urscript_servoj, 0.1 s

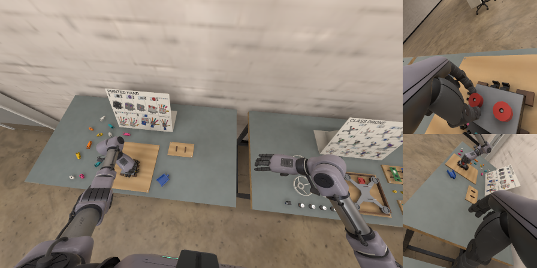R joints -12 55 130 82 -76 -48, 340 -300 299, 0 0 -100, 18 98 0, 96, tips 15 -12 123, 26 105 124, 5 106 125, -16 106 122, -40 102 103. L joints 13 28 53 48 -103 -150, 302 472 50, 1 0 -100, 66 75 0, 13, tips 15 -27 124, 22 -64 125, 5 -45 63, -12 -42 56, -28 -39 51. Torso joints 705. Base. Camera 218 6 944, 39 4 -92, 11 -99 0
servoj([-0.2057, 0.9514, 2.2607, 1.4310, -1.3325, -0.8450]) # right
rq_move(0) # right
set_thumb([0.015, -0.012, 0.123]) # right
set_index([0.026, 0.105, 0.124]) # right
set_middle([0.005, 0.106, 0.125]) # right
set_ring([-0.016, 0.106, 0.122]) # right
set_little([-0.040, 0.102, 0.103]) # right
servoj([0.2345, 0.4968, 0.9293, 0.8398, -1.7965, -2.6232]) # left
rq_move(221) # left
set_thumb([0.015, -0.027, 0.124]) # left
set_index([0.022, -0.064, 0.125]) # left
set_middle([0.005, -0.045, 0.063]) # left
set_ring([-0.012, -0.042, 0.056]) # left
set_little([-0.028, -0.039, 0.051]) # left
set_torso([0.705])
set_base([0.000, 0.000, 0.0000])

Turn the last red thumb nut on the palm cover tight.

servoj([-0.2067, 0.9502, 2.2613, 1.4302, -1.3324, -0.8448]) # right
servoj([0.2016, 0.5384, 0.9697, 0.9664, -1.7639, -2.4670]) # left
rq_move(218) # left
set_thumb([0.015, -0.026, 0.124]) # left
set_index([0.022, -0.065, 0.125]) # left
set_little([-0.027, -0.039, 0.051]) # left
set_base([0.000, 0.000, 0.0001])
